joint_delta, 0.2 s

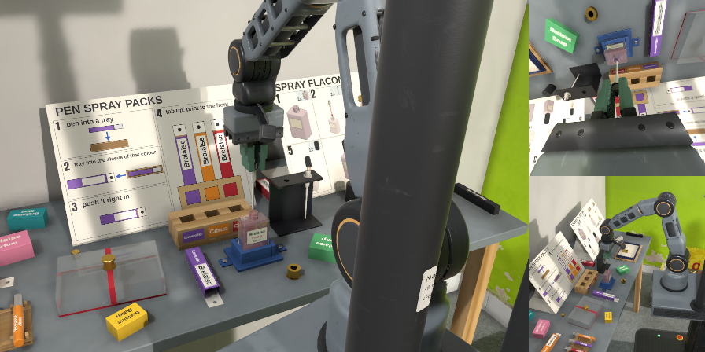R joints 10 13 115 0 52 1, 448 -71 215, 1 0 -100, 19 98 0, 11. Torso joints 516. Base. Camera -219 390 586, 72 -53 -44, -58 -81 1

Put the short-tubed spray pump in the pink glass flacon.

R503524515500461497489 B500500500
